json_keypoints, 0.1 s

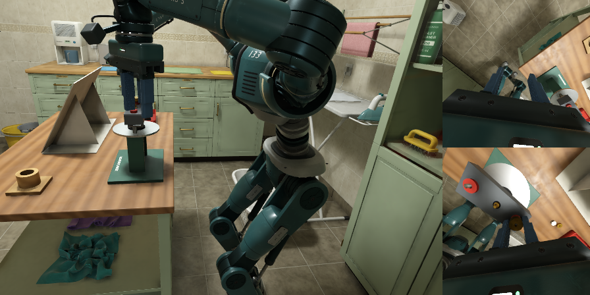R 476 -92 232, -1 0 -100, 83 -56 0, 27. L 421 318 315, 1 0 -100, 62 -79 1, 52. Base. Camera 353 859 469, -17 -90 -40, -99 16 6
{"right": {"points": [476.4, -92.1, 351.9, 456.4, -79.0, 232.0, 495.0, -105.3, 231.8]}, "left": {"points": [420.0, 317.7, 435.4, 443.6, 289.7, 315.7, 399.4, 346.0, 315.2]}, "base": [0.0, 0.0, 0.000]}

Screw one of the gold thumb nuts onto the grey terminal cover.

{"right": {"points": [476.6, -92.2, 351.9, 450.4, -74.9, 232.1, 501.4, -109.6, 231.8]}, "left": {"points": [420.0, 317.9, 435.3, 443.6, 289.9, 315.6, 399.5, 346.3, 315.1]}, "base": [0.0, 0.1, 0.000]}
